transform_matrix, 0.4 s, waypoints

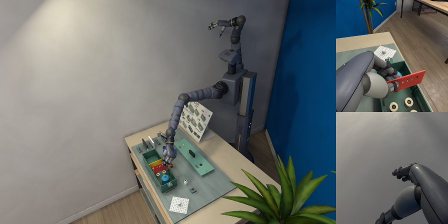R 222 9 826, 68 7 -73, 59 54 60, 96, tips 15 -12 123, 21 106 124, 4 106 125, -13 107 122, -28 104 102. L 103 958 157, 21 57 -79, 92 -40 -4, 0, tips 15 -40 124, 25 -53 125, 6 -53 124, -10 -42 56, -22 -41 51. Base. Camera -627 1666 1219, 56 -63 -53, -78 -62 -10
right matrix: -0.436 0.588 0.681 0.222 0.839 0.539 0.072 0.009 -0.324 0.603 -0.729 0.826; gripper: 0.096; thumb: 0.015 -0.012 0.123; index: 0.021 0.106 0.124; middle: 0.004 0.106 0.125; ring: -0.013 0.107 0.122; little: -0.028 0.104 0.102
left matrix: 0.339 0.917 0.211 0.103 0.720 -0.397 0.569 0.958 0.606 -0.041 -0.795 0.157; gripper: 0.000; thumb: 0.015 -0.040 0.124; index: 0.025 -0.053 0.125; middle: 0.006 -0.053 0.124; ring: -0.010 -0.042 0.056; little: -0.022 -0.041 0.051
base: 0.000 0.000 0.000

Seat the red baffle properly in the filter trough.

right matrix: -0.436 0.589 0.681 0.222 0.839 0.539 0.073 0.009 -0.324 0.603 -0.729 0.826
left matrix: 0.338 0.917 0.211 0.105 0.721 -0.396 0.569 0.958 0.606 -0.040 -0.795 0.150; thumb: 0.018 -0.066 0.111; index: 0.021 -0.040 0.119; middle: 0.005 -0.043 0.118; ring: -0.011 -0.042 0.057; little: -0.021 -0.041 0.051
